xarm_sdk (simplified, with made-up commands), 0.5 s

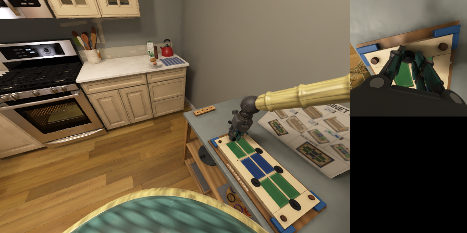R 651 -169 59, 0 0 -100, 20 -98 0, 28. Base. Camera 129 26 619, 69 23 -68, 32 -95 0
arm.set_servo_cartesian([651.4, -169.4, 59.3, 179.8, 0.0, 11.8])
arm.set_gripper_position(215)
base.move(0.0, 0.0, 0.0)

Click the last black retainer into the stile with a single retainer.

arm.set_servo_cartesian([740.4, -169.6, 88.0, 179.8, 0.1, 11.8])
